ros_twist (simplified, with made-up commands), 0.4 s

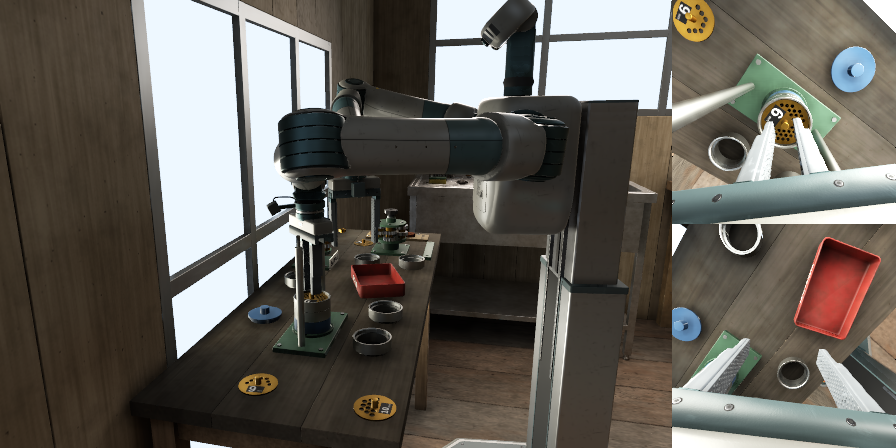R 433 -71 980, 0 0 -100, -92 -38 0, 100. L 516 128 919, 0 0 -100, 61 -79 0, 28. Base. Camera 324 1200 1323, 12 -97 -23, -99 -12 -1

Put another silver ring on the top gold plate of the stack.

right_twist: {linear: {x: 0.094, y: -0.217, z: 0.032}, angular: {x: 0.00, y: 0.00, z: 0.00}}
right_gripper: {position: 0.100}
left_twist: {linear: {x: -0.150, y: -0.065, z: 0.100}, angular: {x: 0.00, y: 0.00, z: 0.00}}
left_gripper: {position: 0.028}
cmd_vel: {linear: {x: 0.000, y: 0.000}, angular: {z: 0.000}}
